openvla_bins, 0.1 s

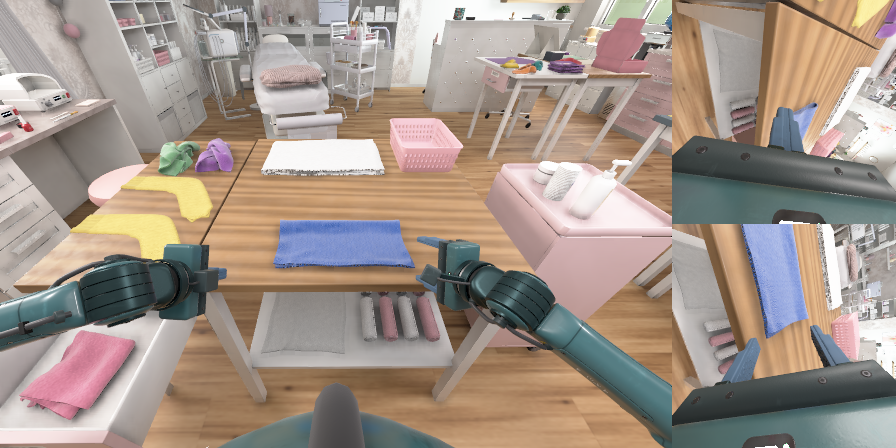R 181 73 552, -29 -13 95, -1 -99 -14, 71. L -226 96 514, 11 8 99, 2 -100 8, 0. Base. Head 0 40. Camera 1278, 0 -77 -64

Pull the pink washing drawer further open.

128 127 127 128 128 128 232 115 132 122 118 118 129 0 128 128 128 128 128
